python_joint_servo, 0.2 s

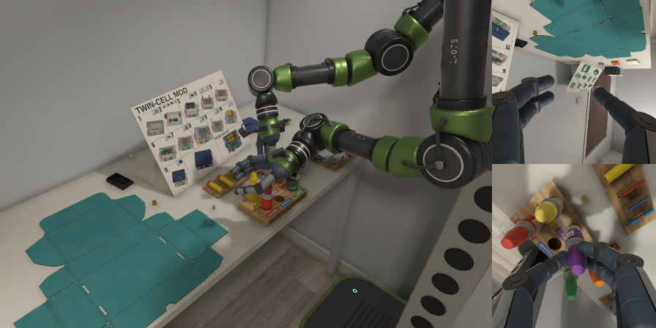R joints -46 32 50 36 -94 76, 411 207 960, 0 -6 -100, 87 -50 3, 11, tips 0 -14 144, 12 13 145, -12 16 146. L joints -11 -25 103 -69 -98 -1, 357 383 1012, 59 68 -42, -76 65 0, 50, tips 0 34 146, 12 -33 147, -12 -33 147. Torso joints 829. Base. Camera -121 891 1545, 55 -61 -57, -73 -69 3
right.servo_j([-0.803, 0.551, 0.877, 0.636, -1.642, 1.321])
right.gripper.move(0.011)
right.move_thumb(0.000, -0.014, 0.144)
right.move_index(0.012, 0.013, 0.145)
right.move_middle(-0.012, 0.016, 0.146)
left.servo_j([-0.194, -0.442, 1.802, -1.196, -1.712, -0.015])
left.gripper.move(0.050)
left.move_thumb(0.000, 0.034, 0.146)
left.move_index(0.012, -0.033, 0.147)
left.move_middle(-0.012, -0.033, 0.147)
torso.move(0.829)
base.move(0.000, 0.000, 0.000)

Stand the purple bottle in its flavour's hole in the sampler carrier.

right.servo_j([-0.803, 0.560, 0.834, 0.635, -1.614, 1.301])
right.gripper.move(0.000)
right.move_thumb(0.000, 0.003, 0.136)
right.move_index(0.012, 0.002, 0.141)
right.move_middle(-0.012, -0.002, 0.138)
left.servo_j([-0.195, -0.442, 1.802, -1.196, -1.713, -0.015])
left.move_thumb(0.000, 0.035, 0.146)
